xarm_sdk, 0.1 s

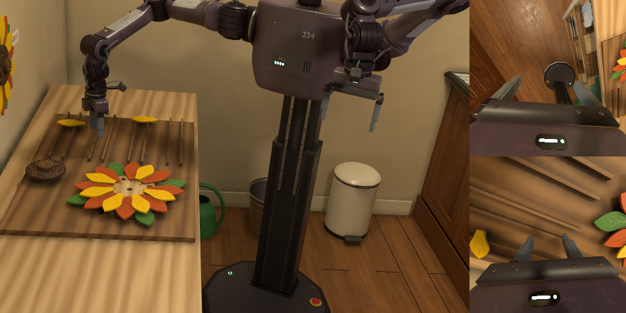R 272 -603 100, 0 1 -100, 61 79 1, 58. L 453 235 422, 0 0 -100, 0 -100 0, 110. Base. Camera 1788 412 980, -84 -29 -46, -37 92 10
right.set_servo_cartesian([272.1, -602.7, 100.2, 179.5, -0.1, 142.1])
right.set_gripper_position(451)
left.set_servo_cartesian([452.8, 234.6, 422.5, -179.9, 0.0, 0.0])
left.set_gripper_position(850)
base.move(0.0, 0.0, 0.0)

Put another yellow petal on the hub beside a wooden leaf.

right.set_servo_cartesian([243.7, -655.3, 99.0, 180.1, 0.0, 132.8])
left.set_servo_cartesian([453.5, 234.6, 422.1, -179.9, 0.0, 0.0])
base.move(-0.1, 0.1, 0.0)
